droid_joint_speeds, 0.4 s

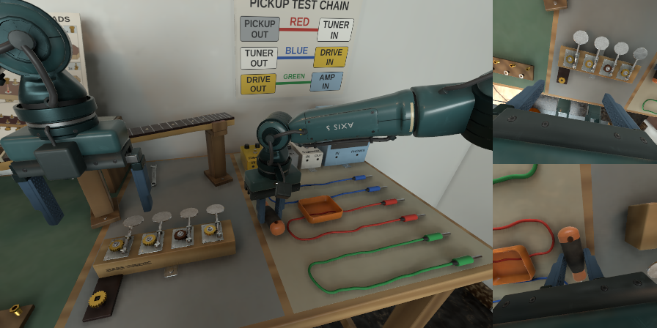R joints 117 34 -120 97 -69 74 -130, 476 -159 22, 0 0 -100, -9 100 0, 33. L joints 120 37 -93 105 -63 98 -111, 396 129 167, 0 0 -100, 0 -100 0, 110. Torso joints 270. Base. Camera 118 -20 374, 85 -19 -49, -22 -97 0

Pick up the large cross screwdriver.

[0.14, 0.21, 0.17, -0.01, 0.34, 0.02, 0.54, 1.00, -0.02, 0.08, 0.07, 0.02, 0.05, -0.08, -0.01, 0.38, 0.000, 0.000, 0.000, 0.000]
